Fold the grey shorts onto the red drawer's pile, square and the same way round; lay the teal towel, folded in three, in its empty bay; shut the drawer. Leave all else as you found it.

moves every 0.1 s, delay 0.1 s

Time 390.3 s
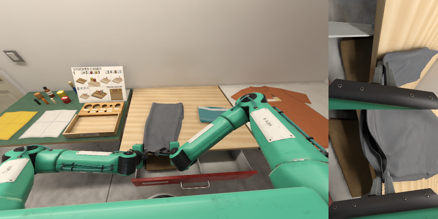C545 R513664329487580558495441581007e594579334 L474664324517579559495441581005e373607288

hold
hold
hold
R500485498498500500500 L500486498498500500500e499490506
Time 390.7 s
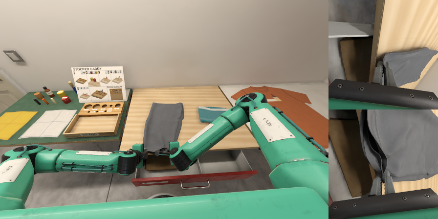C545 R513664329487580558495441581007e594579334 L474664325517579559495441581005e373607288

R501471498495500500500 L500471498496500500500e497482511
R501464498494500499500 L501464498494500500500e497479513
R501465498494500499500 L501465498493500500500e498481512
R500464498493500500500 L500465498493500500500e498479512
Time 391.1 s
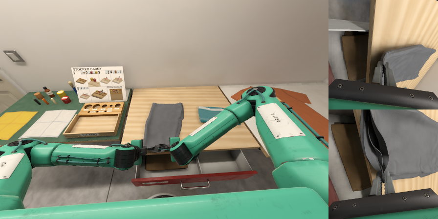C545 R513653328488584553494446584007e596572334 L474653324517583553494447584005e372601292

R501465498493500500500 L500465498494500499500e498478511
R501465498493500499500 L501466498493500499500
R501466498492500499500e509468497 L501466498492500500500e500488507
R500466499491500499500 L500466498492500500500e500478511
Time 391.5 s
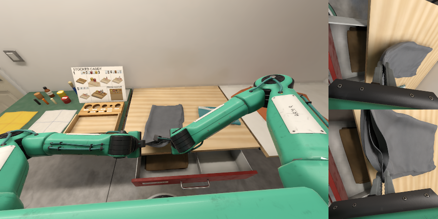C545 R513638328489589544494455589007e600559334 L474639324518588545494456589005e371592296

R501466499491500499500 L500466498492500500500
R501466499491500500500 L500466499491500500500
R501466498491500500500 L501467498491500499500
R501468498491500499500 L501468498491500499500
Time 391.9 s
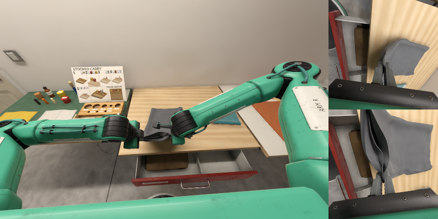C545 R513624328489594532494467594007e605547332 L474624324519592533494467594005e372583300

R500469499492500499500e506480494 L500469498492500500500
R500469499493500500500e506480493 L500470499493500500500
R500470499493500500500 L500471499493500500500
R500472499493500499500 L501471499493500500500
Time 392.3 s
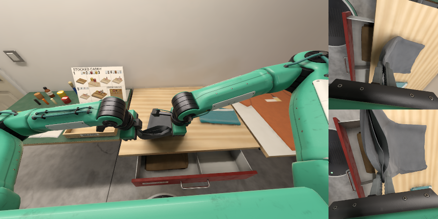C545 R513612328490597521494478597007e608539329 L474612323519595523493478597005e372575303

R500472500493500499500 L501471499494500500500
R500472500494500500500 L500473499494501500500
R500473499494500500500 L500474500494500499500
R501474499494500499500 L500474500494500499500
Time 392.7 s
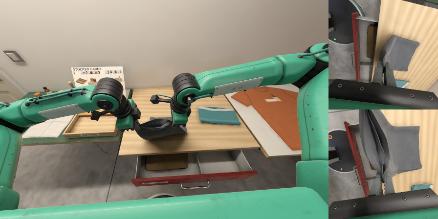C545 R513600328490599512494487599007e610534326 L474600324520597514494487599005e373569306

R501476500495500499500 L500476500495500500500
R500485500497500500500 L500485499
R500494499 L500494499499500500500
hold
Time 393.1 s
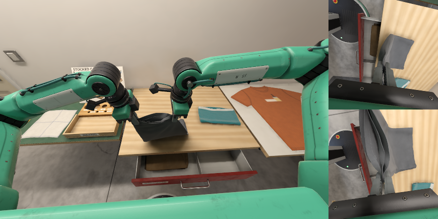C545 R513592328491599506493493600007e610531325 L474593324520598508494493600005e374564307

hold
hold
hold
L501500498
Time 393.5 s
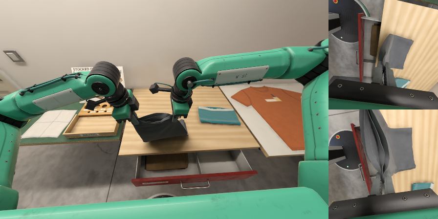C545 R513592328491599506493493600007e610531325 L474593324521598508494493600005e374564307

L502500498
hold
hold
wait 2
R500507502499500500500e498502501 L500507502499500500500
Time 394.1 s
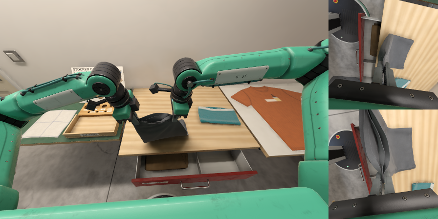C545 R513592328491599506493493600007e610531325 L474593324521598508494493600005e375565307

R499516505498500500500 L499516505498500500500
R499521508497500500500 L499521508497500500500
R499521510496500500500 L499522509496500500500
R499521511496500500500 L499522510496500500500
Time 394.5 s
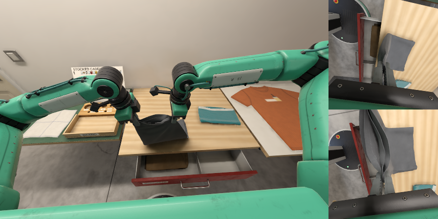C545 R513598331491600504493495600007e610533326 L474598326521598506494495600005e374568307

R499522512497500500500 L499522512497500500500e499510498
R498522515497500500500 L499522514497500500500
R498523517496500500500 L499523516496500500500
R498524520496500500500 L499524520496500500500
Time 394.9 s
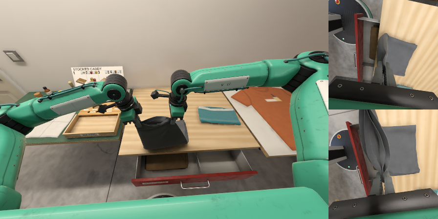C545 R512608336491600499493501600007e608540329 L473608331521598500494501600005e375573306

R498525523496500500500 L498525523496500501500
R498525525495500500500 L498525525495500501500
R498525526495500500500 L498525526495500501500
R498525527495500501500e487517507 L498525527495500501500
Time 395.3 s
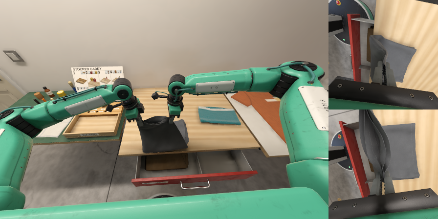C545 R511618346492599492493508599007e605548331 L472619341520598494494508600005e377578307

R498525528495500501500 L498525527496500501500
R498525527495500501500 L498525526496500501500
R498524526496501500500 L498524526495500501500
R497524525496500500500 L498524525495500501500
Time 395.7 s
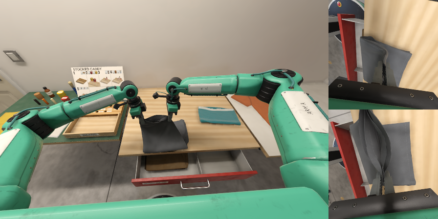C545 R510630358491598484493516599007e600555334 L471630353519597487494515599005e383582310

R497524524496500500500 L498524525496500500500
R497525524495500501500 L498525525496500500500
R498524525495500501500 L498524525495500500500
R499525525495500500500 L498525525495500501500
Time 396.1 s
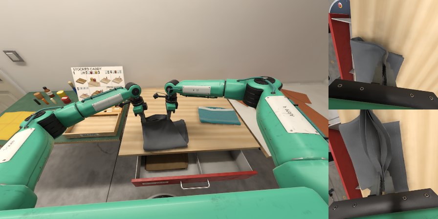C545 R509640369491597477494522597007e592564336 L470641364519596479494522597005e390586314

R498524524496500500500 L498524524496500501500
R498523523496501500500 L498523523496500501500e528505512
R498521522496501500500 L498521522496500500500e529503512
R498519521496500500500 L499518521496500500500
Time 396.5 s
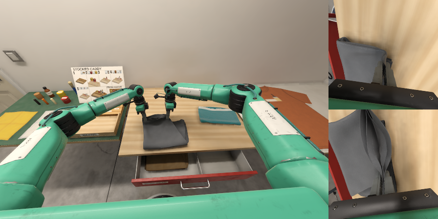C545 R508651380490595470494529595007e581572338 L469652374518594472494529595005e400590318

R498516519496500500500 L498517518496500500500
R498514515496500500500 L498515515497500500500
R498512513497500500500 L499512514497500500500
R498510512497500500500 L499510512497500500500
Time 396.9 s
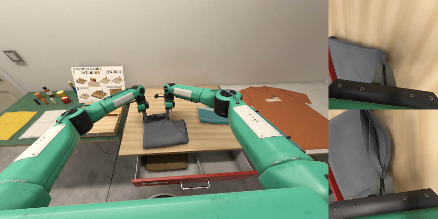C545 R507659388490593464494536593007e568579337 L468659382518592466494535593005e412591321

R499508510497500500500 L499508510497500500500
R500505505 L499505505
L500501501
hold
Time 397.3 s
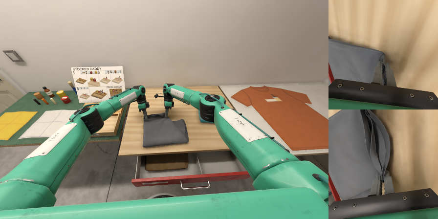C545 R506663393490591460494540592007e554584336 L468663387519591462494539592005e422592324

R501498497
hold
R501499498501500500510 L500499499500500500511
R501499500 L500500500501500500500
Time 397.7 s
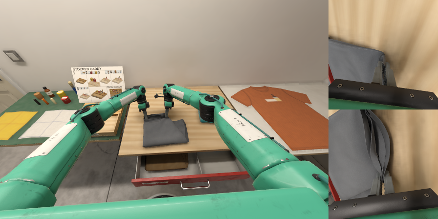C545 R507663393490591460494539592007e554584336 L468663387518591463494539592005e422592324

R501499502502500500508 L500500502503500501514
R500499504505500500500 L500499505505500501500
R500498506509500500500 L500497507508500500500
R500496508512500501500 L500495509512500500500
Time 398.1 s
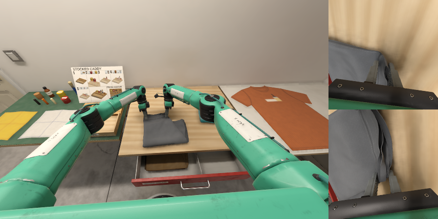C545 R507663394491593464494536593025e555583336 L468664389518592466494536593024e421591324

R500493509514500501504 L500493509514500501504
R500487508514500501500 L499488508514500501500
R500482505514500501506 L500482505514500501506
R501473499512500501500 L500473499513500500500e474486497
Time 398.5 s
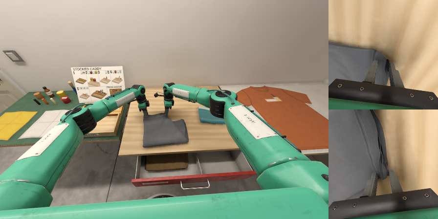C545 R506661398490598482493518598029e566578338 L468661393517597483494518598028e413590322

R503468491510500501500 L501468493510500500509e475485496
R513470479507500499500 L504473492506503502500
R524477468503500497500e541474494 L510483492503507504509
R532481463501500496500e541475492 L513487493502509506500
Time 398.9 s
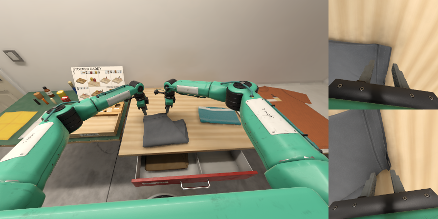C545 R508649395489599497493503600035e582567338 L468650392515599498495503600043e403585320

R533482463501500496497 L512488493502509506509
R531482462500500496500 L511488492501509505500
R531481462500500496500 L510488492501509505509
R531481462501500495500 L511488492502509505500
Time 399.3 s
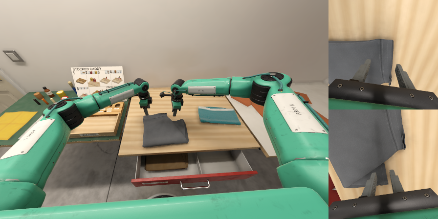C545 R521642380495600499493500600032e599557334 L473645389507600499508501600061e405581322

R530483465501500495500 L510489493502508505500
R519489477 L507492496501505503500
R507495491
L499500499
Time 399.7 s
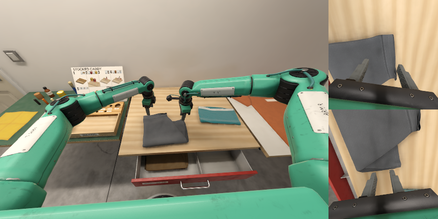C545 R532635367500600501493499600032e611551328 L477641387500600500519499598070e407578325

hold
hold
hold
L500498498
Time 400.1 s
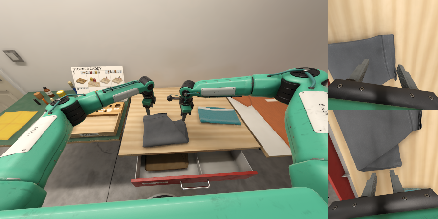C545 R532635367500600500493500600032e612551328 L477641387500600500519500598070e408578324

R500499498
L499498499
hold
hold
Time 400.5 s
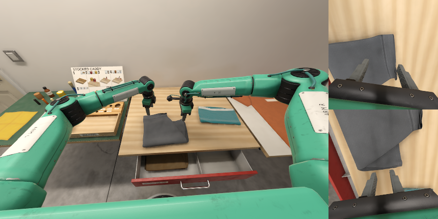C545 R532635367500600500493500600032e612551328 L477641387500600500519500598070e408578324

hold
B496499500
B484495500
R500498498 B469490499
R501496495 B456487499
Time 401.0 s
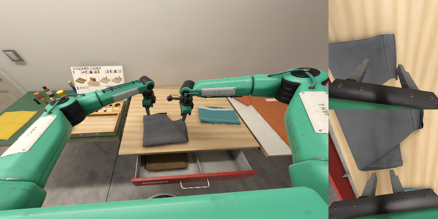C546 R532635366500600500493500600032e612550326 L477642386500600500519500598070e408578322

B452486499
B456486499
B467490499
B484495500
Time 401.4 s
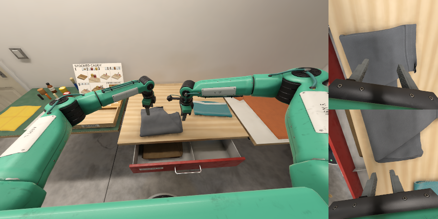C545 R532634367500600501493499600032e611551330 L477640387500600501519499598070e407578326

hold
hold
hold
hold
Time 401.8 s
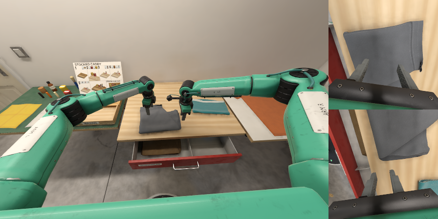C545 R532635367500600500493500600032e611551328 L477642387500600500519500598070e408578324

hold
hold
hold
hold
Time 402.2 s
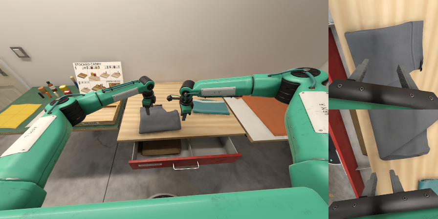C545 R532635367500600501493499600032e611551329 L477641387500600500519500598070e407578325

hold
hold
R503501478 L502502497500507500503
R506504458500500500497 L504506497500514500506
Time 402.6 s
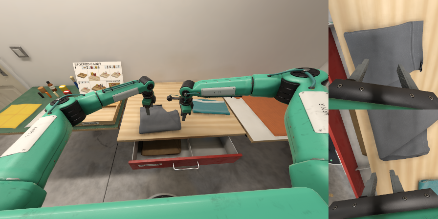C545 R532635367500600500493500600032e612551328 L477641387500600500519500598070e408578324

R507507449 L506508496500517500500
R507509451 L506507495500517500503
R506513454e509504494 L506508496500517500500
R505515457 L505508497501517500503
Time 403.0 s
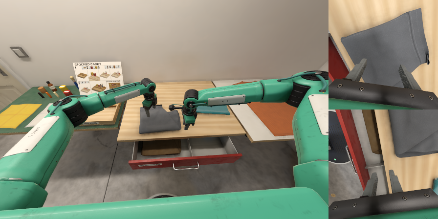C545 R535638349500600501493499600029e619552324 L479644386500600500540500591079e409580325

R504517459 L505508497501517500500
R504519461 L506507495500517500503
R504520463 L506507495500517500500
R504521466 L506508496500517500503
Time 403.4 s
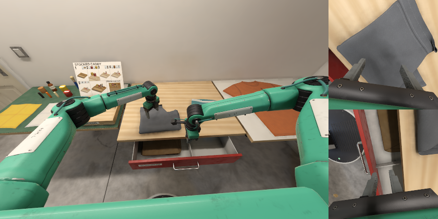C545 R537645332500600500493500600029e622555322 L482648385500600500562500579085e411581325

R504524468 L505508496500517500500
R503528470e497519501 L505508496500517500503
R503533472 L505508496500517500500
R502537474 L506507496500517500503
